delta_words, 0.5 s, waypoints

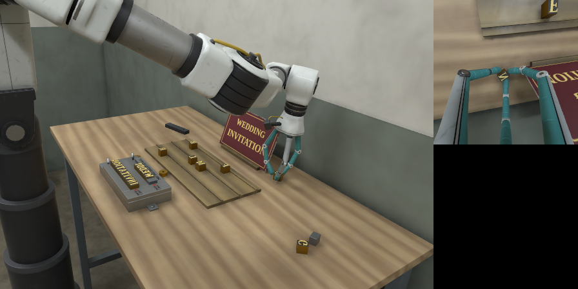R 198 509 965, -13 99 8, 6 -7 100, 22, tips 0 -19 200, 12 7 199, -16 10 200. Base. Camera 529, 1 40 92, 100 -3 0

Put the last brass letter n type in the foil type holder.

R right 1 up 42 away 1 ccw 5 tipright 1 open 11t500496500i509505501m496502499 B500500500
